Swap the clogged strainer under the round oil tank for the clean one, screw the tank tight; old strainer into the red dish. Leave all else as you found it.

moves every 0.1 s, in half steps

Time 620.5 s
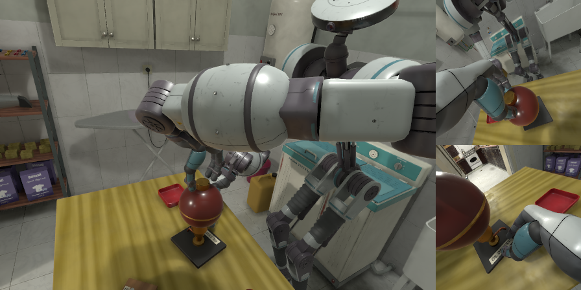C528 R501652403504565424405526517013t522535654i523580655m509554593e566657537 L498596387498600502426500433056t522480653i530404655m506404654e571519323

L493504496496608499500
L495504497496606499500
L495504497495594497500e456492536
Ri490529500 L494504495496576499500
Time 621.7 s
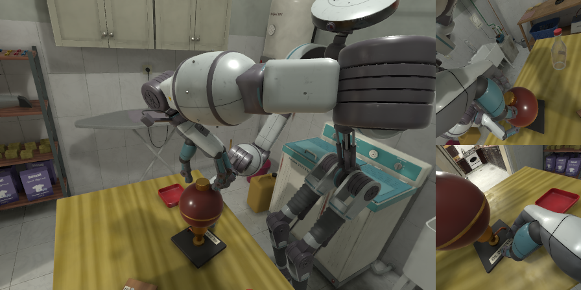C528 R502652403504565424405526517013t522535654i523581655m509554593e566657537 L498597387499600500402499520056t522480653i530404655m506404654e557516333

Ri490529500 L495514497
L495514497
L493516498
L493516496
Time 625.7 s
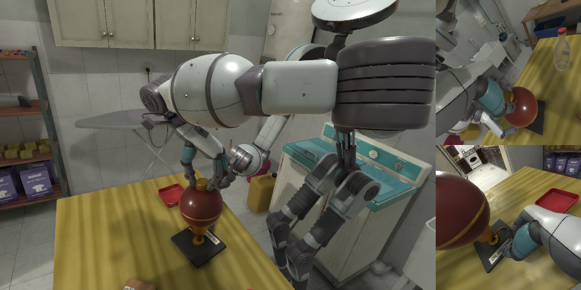C528 R502652403504565424405526517013t522535654i523580654m509554593e566657537 L498598387500600500401500513028t521468653i530420655m506419654e557516333

L497504497500438500500
L497504497502416499500
L498504499502400499500t505469491i500521493m500510497e552514458
L498504499502392499500t505466488i500523491m500511496
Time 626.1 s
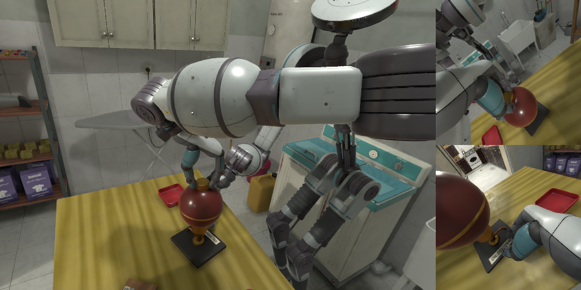C528 R501652403504565424405526517013t522535654i523580654m509554593e566657537 L498598387500600499406500467028t520468653i530420655m506419654e563518328

L498504499502390499500t506462486i499526490m500513495
L498504499501390502500
L498504499501390502500
Ri490527501 L496504499502390501500
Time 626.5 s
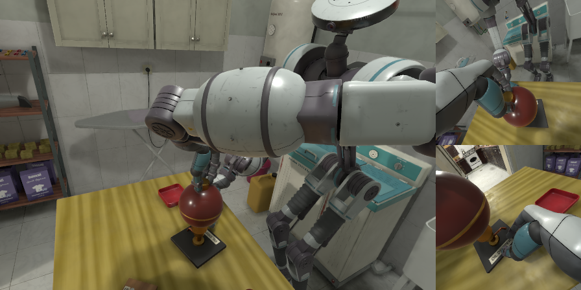C528 R501652403504565424405526517013t522535654i523581655m509554593e566657537 L499598387501600498456499410027t520467653i530420655m505420654e580517318

L496504499502392501500e604500457
L496504499501400502500
L496504499501408502500
L496504499501418502500
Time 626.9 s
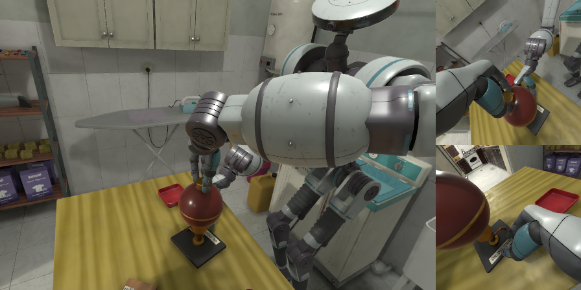C528 R502652403504565424405526517013t522535654i523581655m509554593e566657537 L499597388501600499528499404027t520467653i530420655m505420654e598515311

L496504499501430502500
L496504499501438502500
L496504499501442502500
L496504499498446501500t508462486m501512496
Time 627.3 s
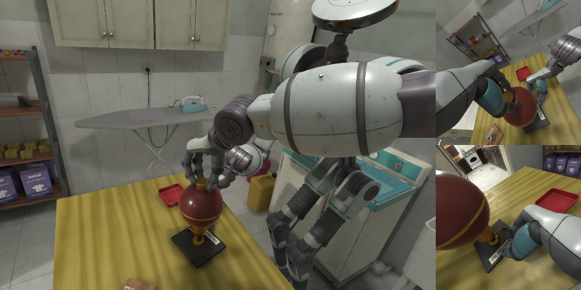C528 R501652403504565424405526517013t522535654i523580655m509554593e566657537 L498597388501600501574500433027t520467653i530420655m505420654e605504313

L495504497498452501500
L495504497498454501500e494438529
L496506499498456501500e497478511
L496506499498456499500e500520492
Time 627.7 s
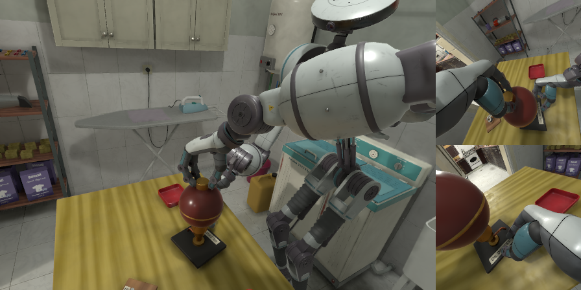C528 R501652403504565424405526517013t522535654i523580655m509554593e566657537 L498597389500600500592500461027t521467653i530420655m505420654e605493317

Ri490528501 L496506499499446498500e500556477
L495506497498436501500e492574473
L495506497498428501500e473562485
L493506498498418499500
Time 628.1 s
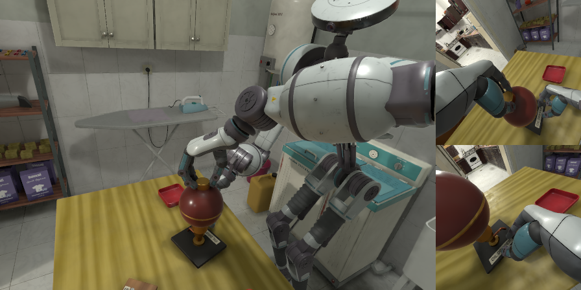C528 R501652403504565424405526517012t522535654i523580655m509554593e566657537 L498597388500600501600500496027t521467653i530420655m505420654e603505313

L493506498498410499500e417488530
Ri490529500 L493504498498402499500
L493504496498396499500
L493504496495392497500e378470569
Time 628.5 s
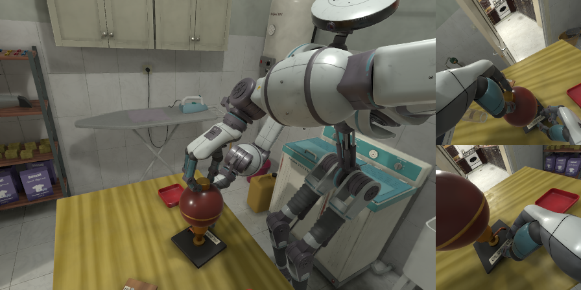C528 R502652403504565424405526517012t522535654i523580655m509554593e566657537 L497597388499600502576499566027t521467653i530420655m505421654e586501320

Ri490530501 L493504496495392497500
L493504496497390497500
L493504496497390497500
L493502496497402497500e427508550
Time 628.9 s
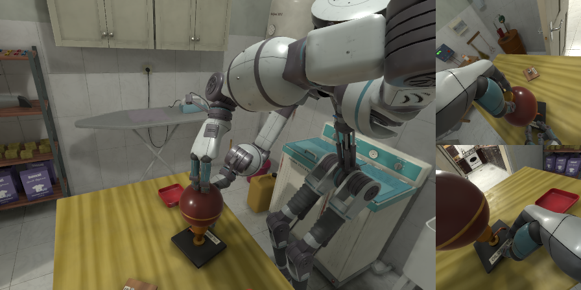C528 R502652403504565424405526517013t522535654i523580655m509554593e566657537 L497597388499600501508499600027t521467653i530420655m505421654e566498333

Ri490530500 L493502496497422497500
L494502495499450496500e471518515
L495502497499478496500
hold
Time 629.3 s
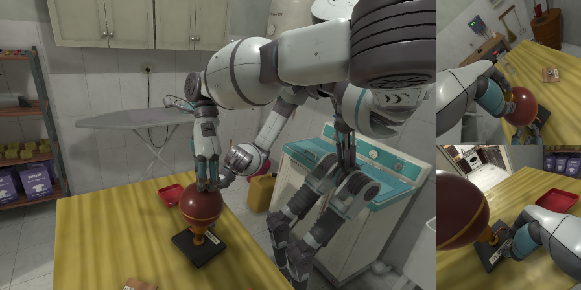C528 R501652403504565424405526517013t522535654i523580655m509554593e566657537 L497597387500600500469500595027t521467653i530420655m505421654e559501337

L493504498499500498500
Lt507464488i499524491m502511496
Ri490531500 Lt503482495i500512496m501505498
L495504497500504500500t500501500i501500500m499500500
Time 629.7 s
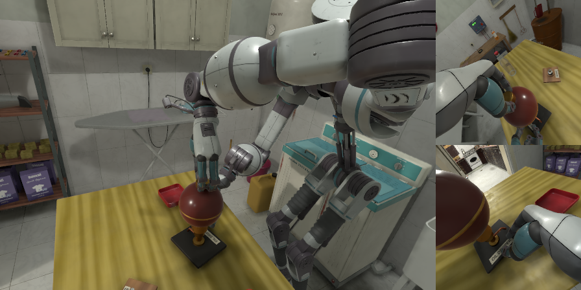C528 R502652403504565424405526517013t522535654i523581655m509554593e566657537 L497597387500600500469500595027t521467653i530420655m505420654e559501337

L495504497500506500500i500499500m499500500
L495504497500508500500m500499500
L496504499499512498500t500500499i499500500
L496504499501520498500t500501500i500499500m500498500
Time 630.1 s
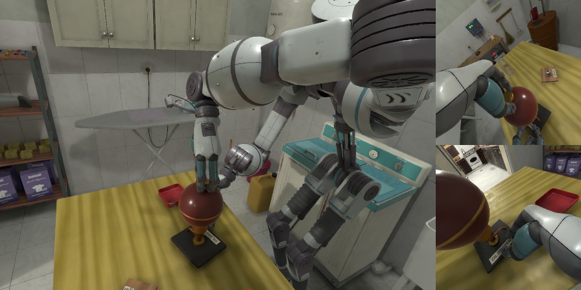C528 R502652403504565424405526517013t522535654i523581655m509554593e566657537 L497597387500600500473500596031t521470653i530418655m504419655e559500337

L496504499502536499500t500504500i500495500m500494500
L495504497502554499500t500507500i500491499m501490499e531500477
Ri489531499 L495506497500576500500t500505500
L495506497502594499500t500502500i500496500m501496500
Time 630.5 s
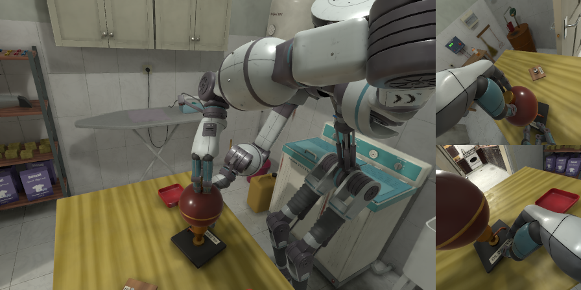C528 R502652403504565424405526517013t522535654i523581655m509554593e566657537 L497597388501600500511500599046t521475653i530409654m505410654e565500333

L496504499502604499500e589506439
Ri489531500 L498504501502608501500i500501500
L498504499502608501500
L498504499504608501500
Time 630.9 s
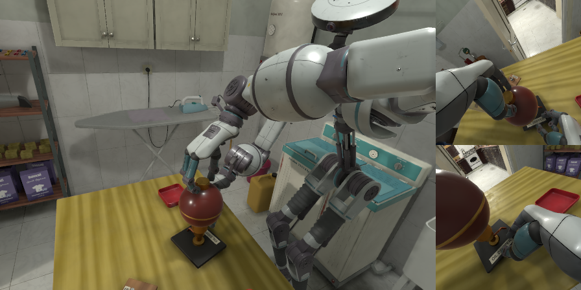C528 R502652403504565424405526517013t522535654i523581654m509554593e566657537 L497597388501600499576500565046t521475653i530409654m506409654e584502321

L498504499504604501500e614542442
L498504499504598501500
L497504497504588501500e578510473
L495502497504572501500e549472496
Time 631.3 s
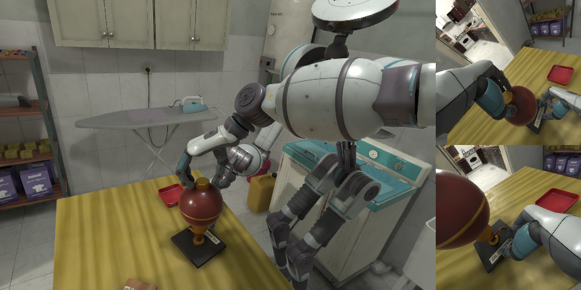C528 R502652403504565424405526517013t522535654i523581654m509554593e566657537 L498597389501600498600499501046t521475653i530409654m506409654e602506313

Ri490530501 L493502498504560501500e523446514
Ri490529501 L493502498504554499500e511448516
L494504495504552499500e505466511
Ri490528500 L494506493504548499500e501490504
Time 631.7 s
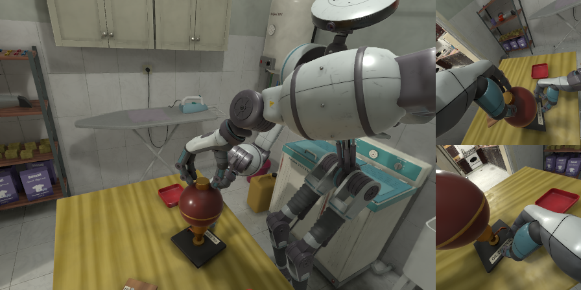C528 R502652403504565424405526517013t522535654i523581655m509554593e566657537 L498597389500600499594499465046t521475653i530409654m506409654e605497315

L494506493504546499500e500516494
L493502496502548499500
Ri490528501 L494502495502548499500
Ri490528501 L496506495502554499500
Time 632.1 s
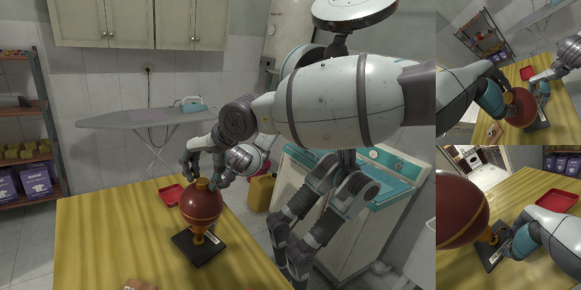C528 R501652403504565424405526517013t522535654i523581654m509554593e566657537 L498597389500600499574500432046t521475653i530409654m506409654e605503313

L496506495501562498500
Ri490527501 L494506495501568498500
L493504498501576498500
L495506497501588498500
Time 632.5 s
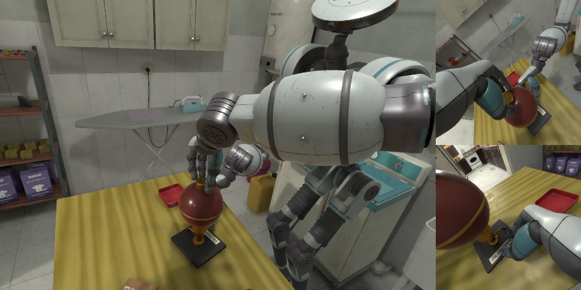C528 R502652403504565424405526517013t522535654i523580655m509554593e566657537 L498597388500600500535500406046t521475653i530409654m506409654e599514311

Ri490528500 L494506495501600498500
L494506493501606498500
L492504494499608498500
L493504496498608499500
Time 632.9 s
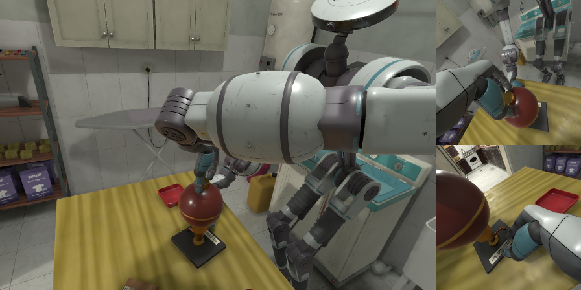C528 R501652403504565424405526517012t522535654i523580655m509554593e566657537 L499597388499600501472501404046t521475653i530409654m506409654e582519317

Ri490529500 L493504498497610497500
L493504496497610497500
Ri490530500 L492506494497608497500
L492504494498608499500
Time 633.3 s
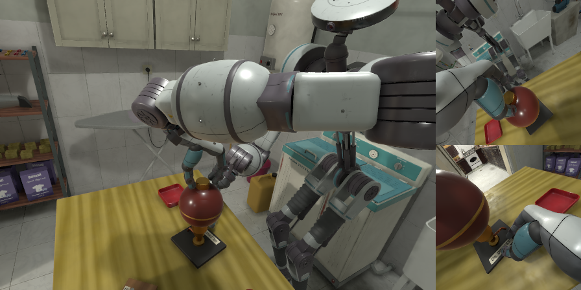C528 R501652403504565424405526517012t522535654i523580654m509554593e566657537 L498597388499600502409500459046t521475653i530409654m506409654e564518327

L493504496496600499500e451492539
L493502496496584499500
L494504495496558499500
L494504495496528499500
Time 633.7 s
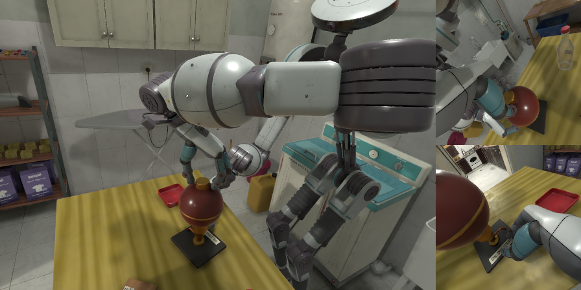C528 R502652403504565424405526517013t522535654i523580654m509554593e566657537 L498597388500600502401500517046t521475653i530409654m506409654e557516333

Ri490530500
hold
Ri489530501
L493504496
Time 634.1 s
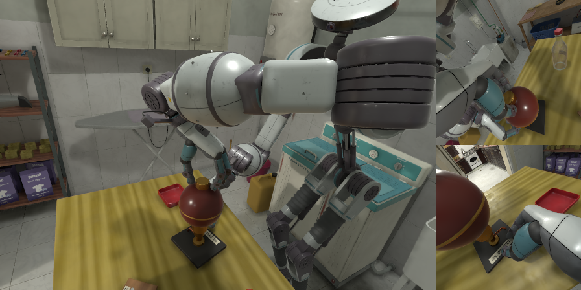C528 R502652403504565424405526517013t522535654i523581654m509554593e566657537 L498597387500600500402500520046t521475653i530409654m506409654e556516334

L492504494
L492506494
L492506494
hold
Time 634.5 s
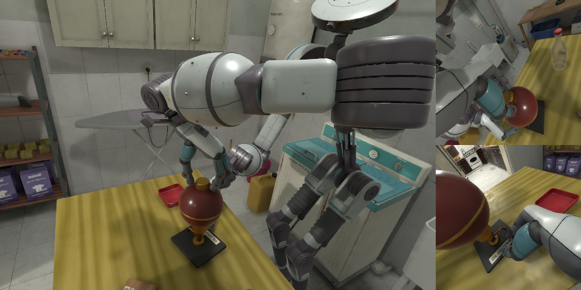C528 R502652403504565424405526517013t522535654i523580655m509554593e566657537 L498597387500600500402500520046t521475653i530409654m506409654e556516334

L493504498500502500500
Ri490530499
L495504497500500500500
Lt500498500i500502500m500503500
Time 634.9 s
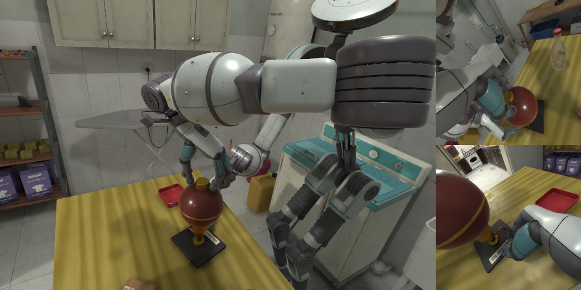C528 R502652403504565424405526517013t522535654i523581654m509554593e566657537 L498597387500600500402500520046t521475653i530409654m506409654e556516334

Lt500496500i500504500m500505500
Li500504500
Lt500496500i500504500m500505500
Lt500497500i500504500m500505500
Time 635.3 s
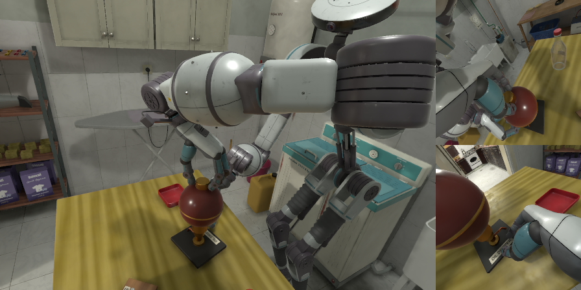C528 R502652403504565424405526517013t522535654i523581654m509554593e566657537 L498597387500600500402500520036t521471653i530414654m506415654e556516334

Lt500497500i500504500m500505500
Lt500497500i500504500m500505500
Lt500496500i500504500m500499500
Ri490529501 Li500502499m500502499
Ri490528501 Lt501482496i500511497m500507498
Lt502473492i500517495m500511497
Ri490527501
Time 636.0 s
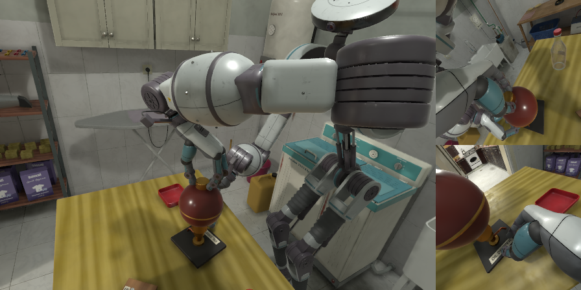C528 R502652403504565424405526517013t522535654i523581654m509554593e566657537 L498597387500600500402500520028t522467653i530419654m505419655e556516334

L495504497500496500500t503473492i499517495m501511496
L495504497500484500500
Ri490526501 L495504497500468500500t503471491i499518495m501512496
L495504497502448499500
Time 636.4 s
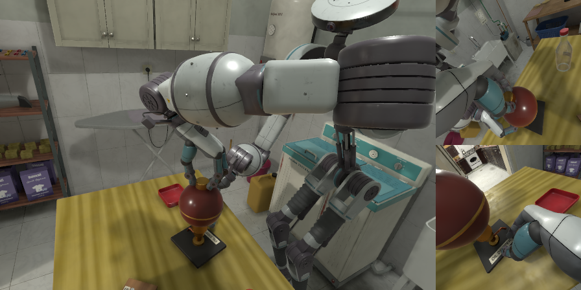C528 R502652403504565424405526517013t522535654i523581654m509554593e566657537 L498597387500600499400500509027t521467653i530420654m506419655e557516333

L495506497502430499500t503473491i499516495m501511496e526512476
Ri490525501 L496506499502412499500t503469489i499519493m501512495
L496506499500400500500t504465488i499521493m501513495
L496506499501394502500t504462485i499524491m500515494
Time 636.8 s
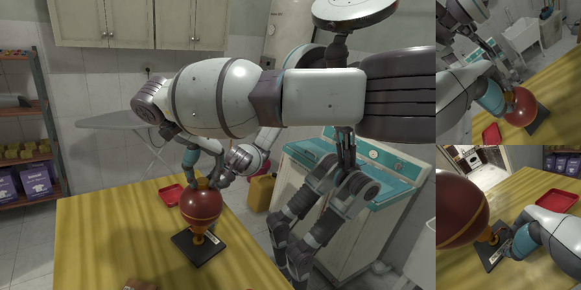C528 R501652403504565424405526517013t522535654i523581654m509554593e566657537 L498597387500600499412500453027t522467653i531420654m506419654e564517327

L496506499501394502500e584514444
Ri491524502 L494506500502394501500
L494506500502394501500
L494506500501394502500
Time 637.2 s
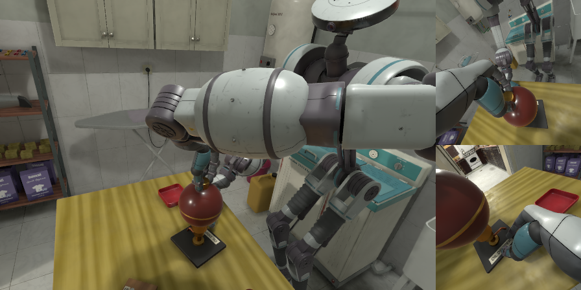C528 R501652403504565424405526517013t522535654i523580655m509554593e566657537 L498597387501600499459499409026t522466653i531420654m505420654e581519317

L494506500501396504500
L492506500501400504500
L491506498501408502500
Ri491525500 L491506498502420501500
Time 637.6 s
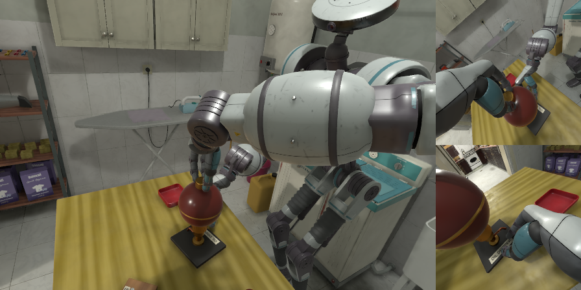C528 R501652403504565424405525517013t522535654i523580655m509554593e566657537 L498597388501600499538499407026t522467653i531420654m505420654e599514312

L491506498501430502500
L491506498501434502500
L491506498500442500500
L493506496500450500500e506436521
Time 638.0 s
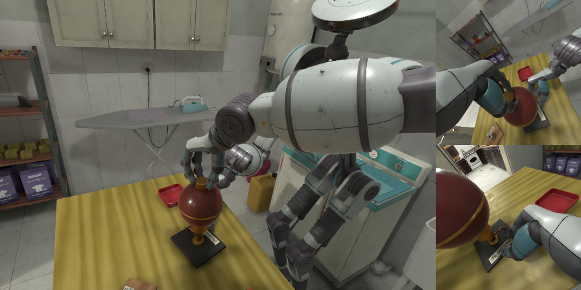C528 R501652403504565424405526517013t522535654i523581655m509554593e566657537 L498597388500600500576500435026t522467653i531421654m505420654e605503313

L493506496498454501500
L493506496498454501500e493446525
L493506498498452499500e494488508
L493508496499448498500t503465488i498520493m502512496e500536485
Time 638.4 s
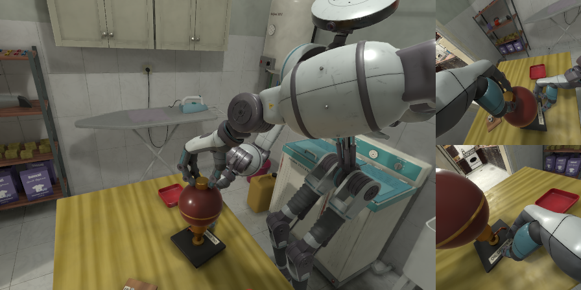C528 R501652403504565424405526517013t522535654i523580654m509554593e566657537 L498597389500600500593500463026t521467653i531421654m505420654e605494317

Ri490526501 L493508496500444500500t504462486i498523492m502514495e497564476
L492506494500440500500e489572476
L492508494498430499500e469560486
L492508494498416499500i499523491e442520508
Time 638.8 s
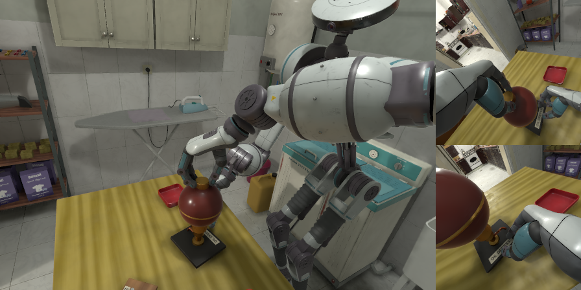C528 R501652403504565424405526517013t522535654i523580655m509554593e566657537 L497597388500600501600500498027t522467653i530420654m506420655e603506313

L492506494498406499500e417484530
L492506494498400499500e395468549
Ri490527501 L491506492498396499500e386466560
L493506492497394497500e384472567
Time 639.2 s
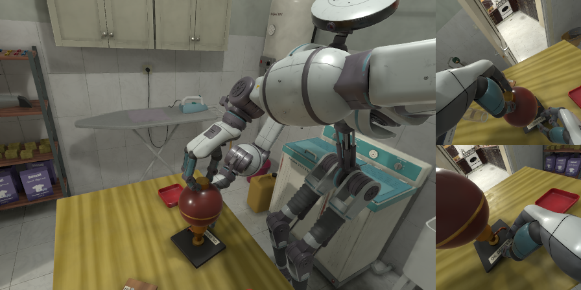C528 R501652403504565424405526517013t522535654i523580654m509554593e566657537 L497597388499600501574500567026t522467653i530421654m506420655e585502320

L493506492497392497500e390484565
L494506493497392497500
L496504493497402497500
L496504493497420497500
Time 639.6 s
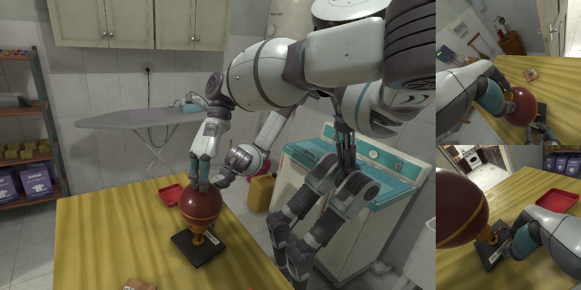C528 R501652403504565424405526517013t522535654i523580655m509554593e566657537 L497597388498600500510500599026t521467653i530421654m506420655e566499332

L496504495499446496500
L496504495499474496500
hold
Ri490528501
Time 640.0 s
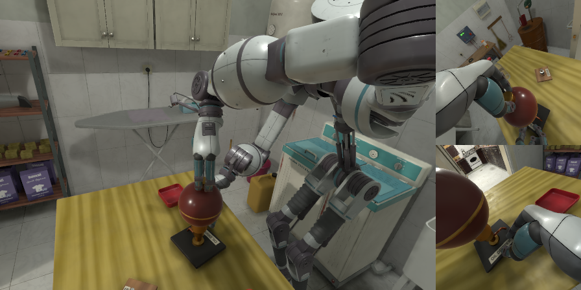C528 R501652403504565424405526517013t522535654i523580655m509554593e566657537 L497597387499600500486500599027t521467653i530421654m506420655e561499336

hold
L497502497
L497496497e501504498
L497494497
hold
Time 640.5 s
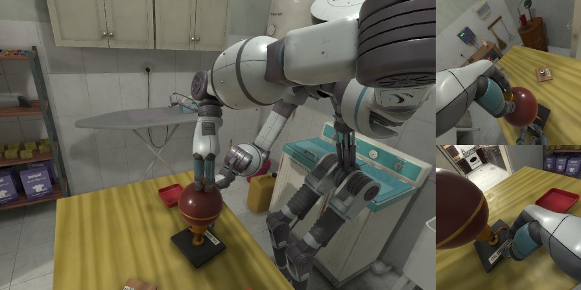C528 R501652403504565424405526517012t522535654i523579655m509554593e566657537 L497596387500600500486500599027t521467653i530421654m506420655e561500336

L495494497
Ri490530500
hold
L495496497t502480494i500512496m500507497
Ri490530501 L497502497500502500500t501500500i500501500m500501500
L497504497500504500500t500501500i500499500m500499500
Ri490531501 L495506497501508498500
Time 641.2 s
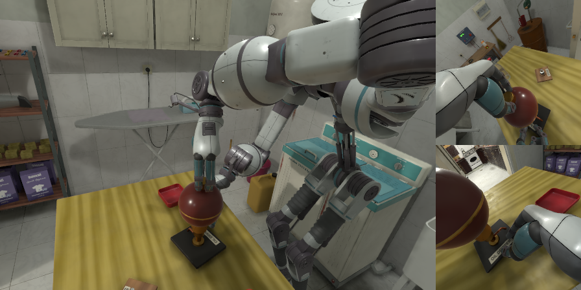C528 R502652403504565424405526517013t522535654i523580655m509554593e566657537 L497596387499600499487500599030t522470653i530419654m505419655e562500335

L496508499501512498500t499499500i500499500m500499500
L496508499500520500500t499500500i500499500m500499500
L498506499500534500500t499504500i500495500m500494500
L496506499502554499500t500507499i500490500m501490499e535500475
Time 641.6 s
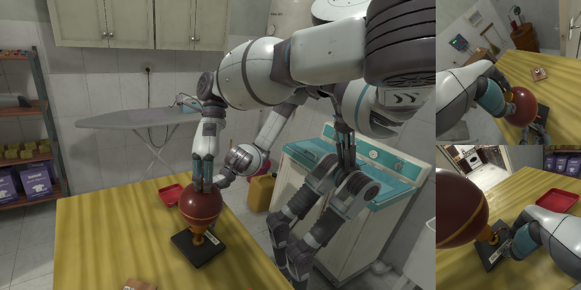C528 R502652403504565424405526517013t522535654i523580655m509554593e566657537 L497597388500600499502501600034t521471653i530417654m505417655e564499334

Ri489531500 L496506499502574499500i499489500
L496506499502594499500t500503500i500495500m500496500e578508446
L498504499502606499500t500500501
L498504499502612499500i500502500
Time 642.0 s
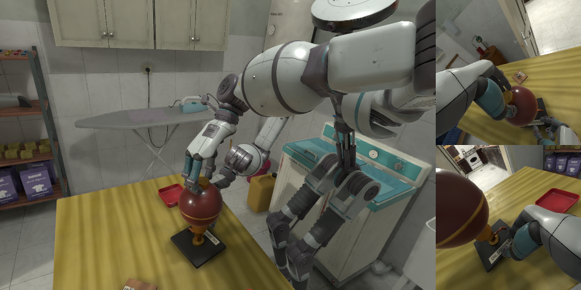C528 R502652403504565424405526517013t522535654i523581655m509554593e566657537 L497597388501600499560500580048t521476653i530408654m506409655e578500325

L498504499502608501500t500499500e620536432
Ri490530499 L498504499504604501500t500499500
L497504497504596501500
L495502497504586501500e574506476
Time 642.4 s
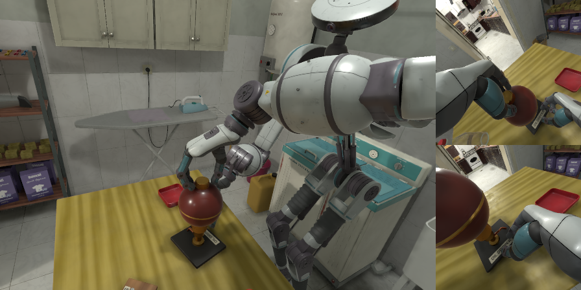C528 R502652403504565424405526517013t522535654i523581655m509554593e566657537 L497597388501600499596500526046t521475653i530409654m506409655e599506314

L496504499504578501500e549466498
Ri489530500 L493502498504572501500e525430520
L495502497504560499500e506424529
L494502495504550499500e496434530
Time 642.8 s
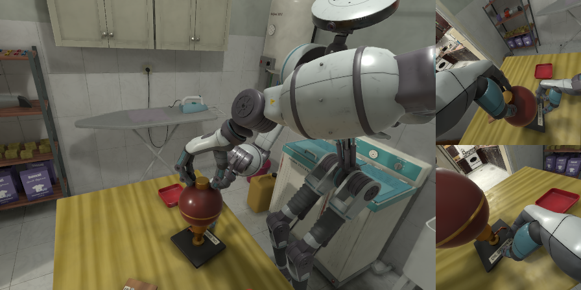C528 R502652403504565424405526517013t522535654i523581654m509554593e566657537 L498597389500600499596500472046t521475653i530409654m506409655e605495316

Ri489530501 L492504494502544499500
L492504494502542499500
Ri490529501 L494504495502544499500
L496504495502550499500
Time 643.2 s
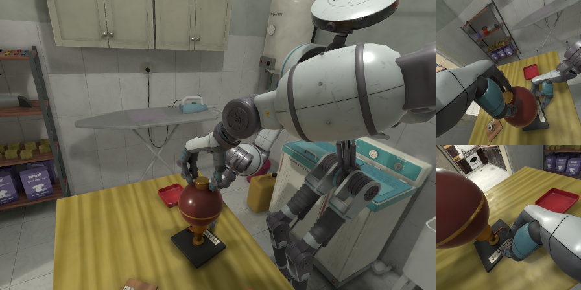C528 R502652403504565424405526517013t522535654i523581655m509554593e566657537 L498597389500600499583500444046t521475653i530409654m506409655e605497316

L494504495502556499500
L495504497501560498500
L495506497501566498500
L494506495501576498500
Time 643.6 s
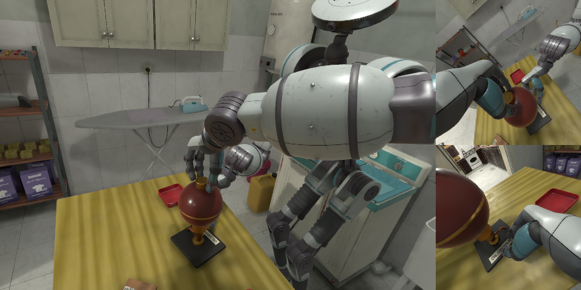C528 R502652403504565424405526517013t522535654i523581655m509554593e566657537 L498597388499600499549500413046t521475653i530409654m506409655e602511312

L494506495501586498500
L493504496499596498500
L493506496499606498500
Ri490529500 L493506496499610498500
